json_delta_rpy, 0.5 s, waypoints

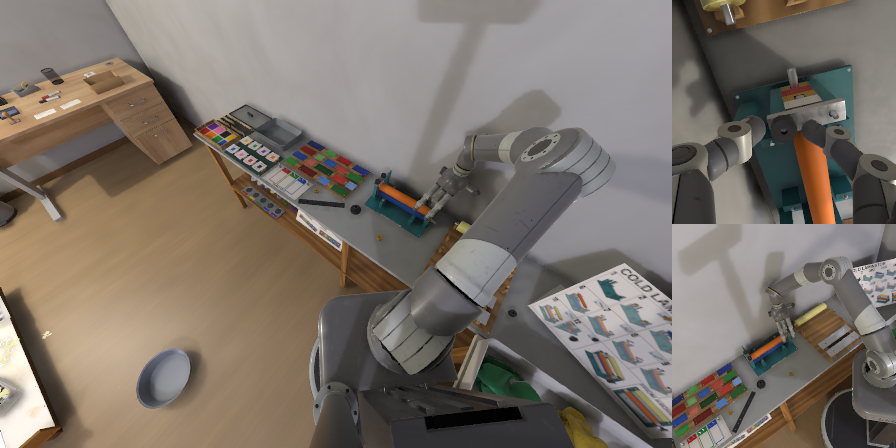R 573 -346 128, -4 7 -100, -51 86 8, 34, tips 0 -30 176, 30 124 157, 0 27 179, -30 124 157. Base. Camera 9 151 896, 54 -4 -84, -8 -100 0

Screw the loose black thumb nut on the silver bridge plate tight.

{"arm": {"position": {"x": 0.1, "y": -0.1, "z": -0.5}, "grip": 0.05, "thumb": {"thumb_x": 0.0, "thumb_y": 7.7, "thumb_z": 0.1}, "index": {"index_x": 0.0, "index_y": -0.2, "index_z": 0.1}, "middle": {"middle_x": 0.0, "middle_y": -9.4, "middle_z": 0.0}, "ring": {"ring_x": 0.0, "ring_y": 0.2, "ring_z": 0.4}}}
